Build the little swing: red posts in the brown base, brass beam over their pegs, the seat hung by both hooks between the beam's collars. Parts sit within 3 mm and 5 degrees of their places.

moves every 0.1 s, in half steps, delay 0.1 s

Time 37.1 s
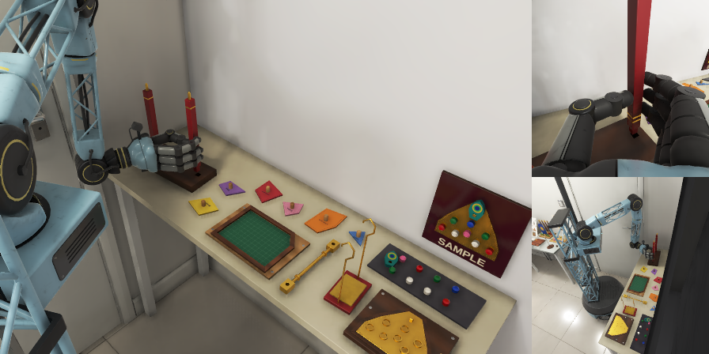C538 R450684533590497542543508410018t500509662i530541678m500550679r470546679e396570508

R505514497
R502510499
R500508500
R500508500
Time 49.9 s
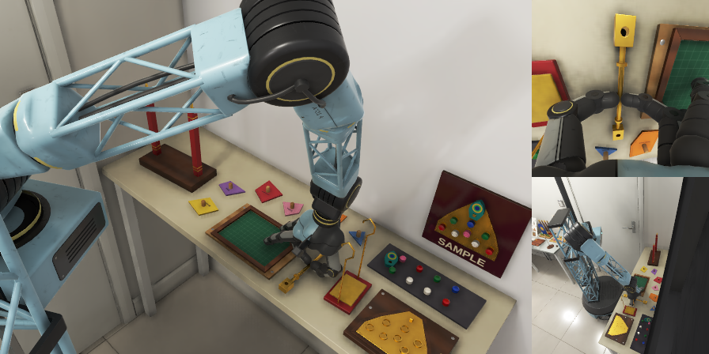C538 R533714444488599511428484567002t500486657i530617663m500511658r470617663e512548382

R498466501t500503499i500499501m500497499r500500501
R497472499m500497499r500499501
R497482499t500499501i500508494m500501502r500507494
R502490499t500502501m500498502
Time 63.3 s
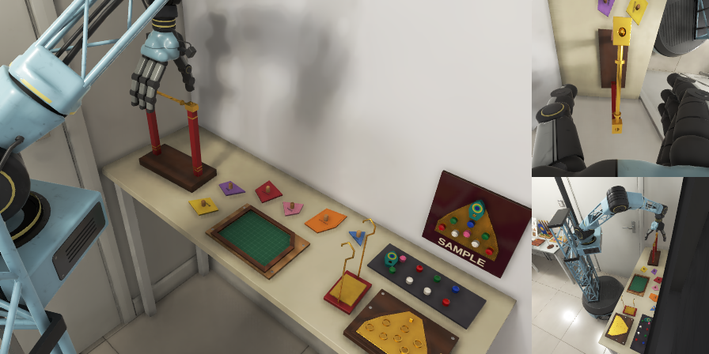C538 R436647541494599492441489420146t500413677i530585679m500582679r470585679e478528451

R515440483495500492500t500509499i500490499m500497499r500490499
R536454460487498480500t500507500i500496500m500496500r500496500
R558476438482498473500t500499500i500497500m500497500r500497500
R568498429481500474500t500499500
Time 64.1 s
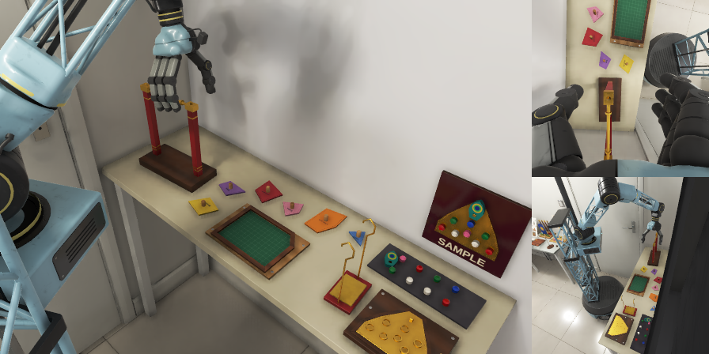C538 R457640519520595475440492421127t500423676i530573678m500573678r470573678e471515442

R573544426485500481500t500505500i500498500m500498500r500497500
R573544426485500481500t500498499i500502500m500502500r500502500
R571544427486500478500m500502500r500502500
R569548426486498478500e511512505
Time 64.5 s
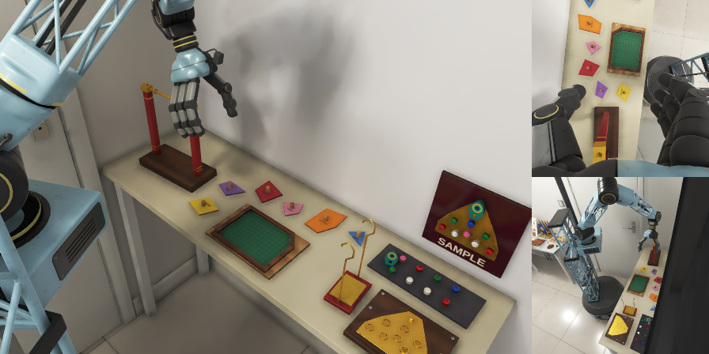C538 R473649503532588466438492422122t500426676i530571679m500572678r470572678e472514440

R569550426487498480500e516518506
R571550427487500480500e517522508
R570550428487500480500e518524512
R569550431487498480500e520530516
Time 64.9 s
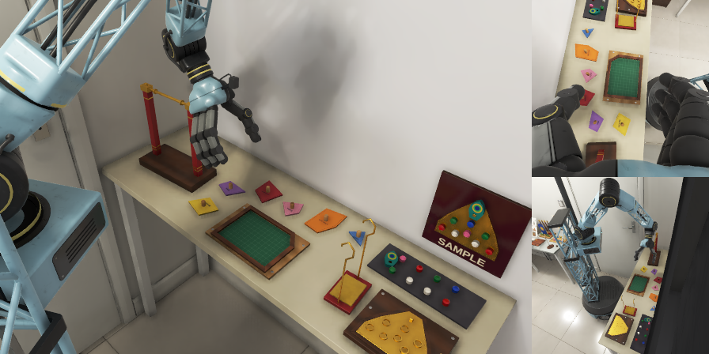C538 R488659487544579458438493422124t500425676i530573679m500573678r470573678e475517441

R571552429487498480500e522534519
R570552428486498478500e524540522
R568552429486498478500e525546524
R569552431487500477500e526552526
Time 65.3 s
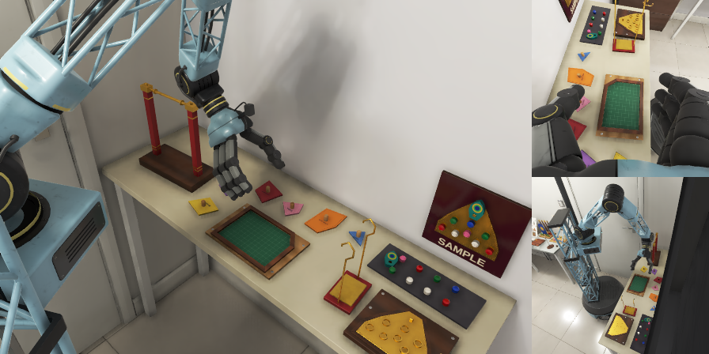C538 R503669472556567451438495422124t500425676i530573679m500573678r470573678e480524444

R571554429486500476500e529560526
R570554428485498477500
R571554429485498477500
R571554429484498475500
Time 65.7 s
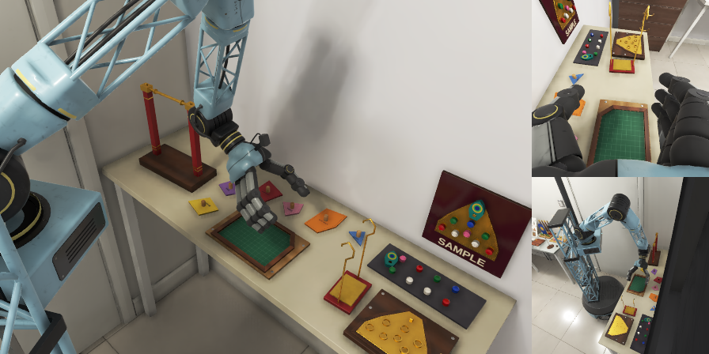C538 R518679457565552445437497422125t500425676i530573679m500573678r470573678e486536449

R571554429482498473500
R571554429481498472500e533598529
R570552432481498472500
R569552433482498473500
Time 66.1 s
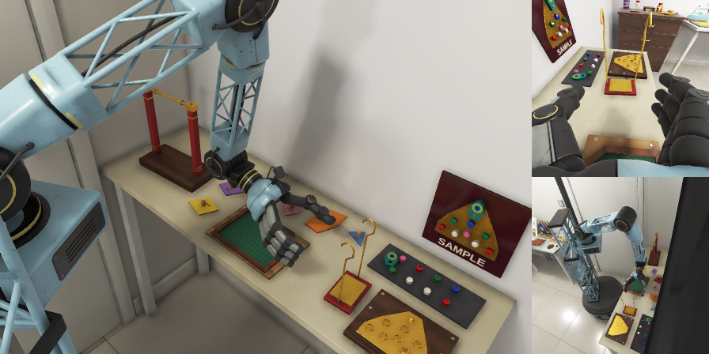C538 R533690442574532440437499422125t500425676i530573679m500573678r470573678e492553455

R560546446487498477500
R546536460
R530524473497500495500
R518516483
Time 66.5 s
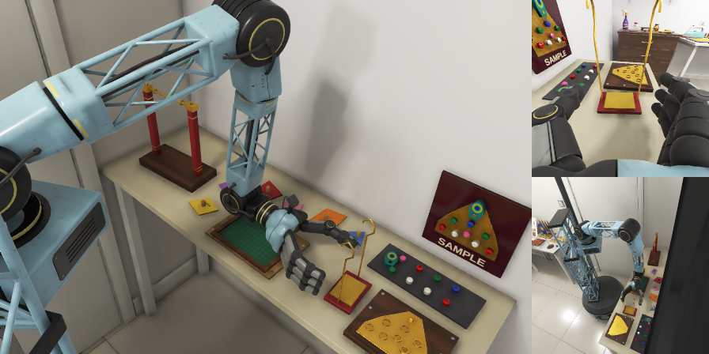C538 R544697432577518439438500422125t500425676i530573679m500573678r470573678e497570458

R512510492
R505504497
hold
hold
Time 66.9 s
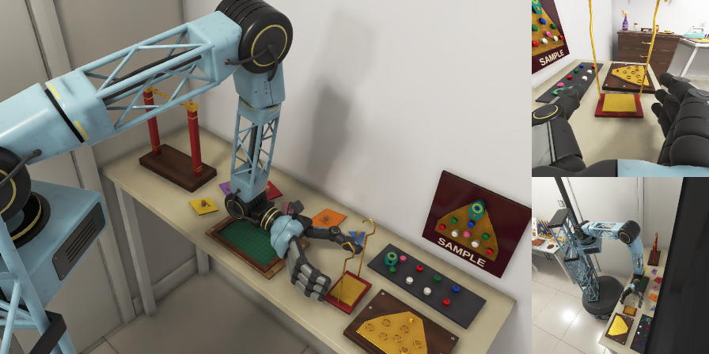C538 R547700430577517439438500422125t500425676i530573679m500573678r470573678e498573457

R514500488t500503500m500499500r500499500
R530500476t500506500i500496500m500496500r500496500
R540500469501498502500t500509500i500493500m500492500r500492500e517496472
R541500468t500510500i500490500m500490500r500490500e517496472
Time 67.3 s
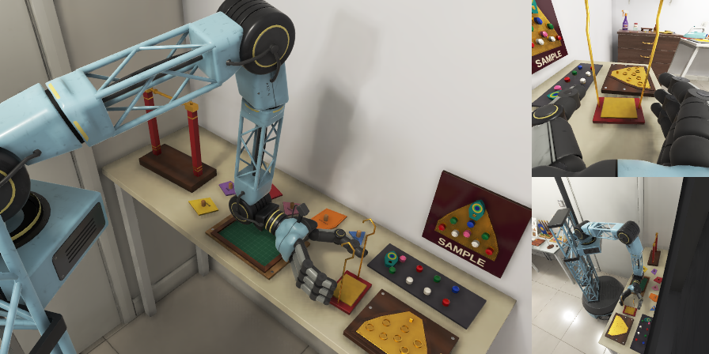C538 R550700427577517439438500422119t500428676i530571679m500570678r470571678e499573456

R542500465t500508500i500490500m500489500r500489500e517498472
R541500468500500500500t500506500i500489500m500489500r500489500
R536500471t500505500i500489500m500489500r500489500
R531498475t500506500i500489500m500489500r500488500
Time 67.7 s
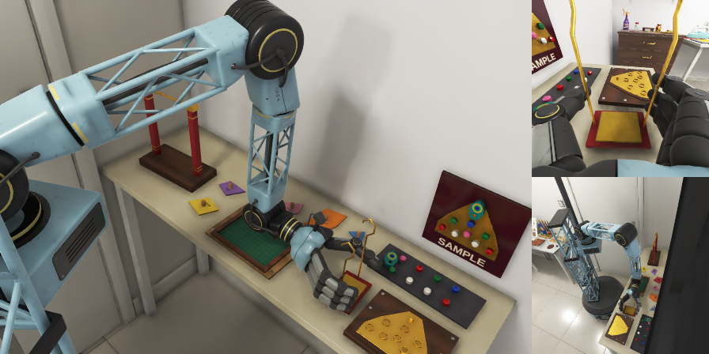C538 R559700420577517439438500421097t500437676i530558679m500557678r470557678e503573450

R523498480t500507500i500489500m500488500r500488500
R516498487t500508500i500489500m500488500r500488500
R507500496t500509500i500489500m500488500r500489500
Rt500509500i500488500m500488500r500489500
